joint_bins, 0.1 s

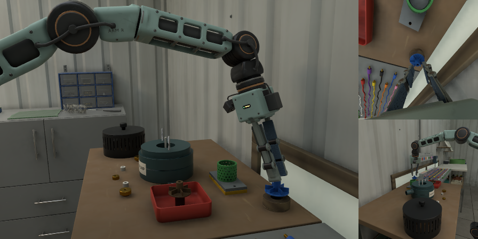R joints 6 58 14 46 -30 67 -119, 759 -81 87, 21 -27 -94, 78 63 0, 28. Torso joints 278. Camera 409 -653 326, 22 96 -19, 97 -23 -2

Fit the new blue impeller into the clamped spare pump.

128 129 128 128 128 127 128 52 128
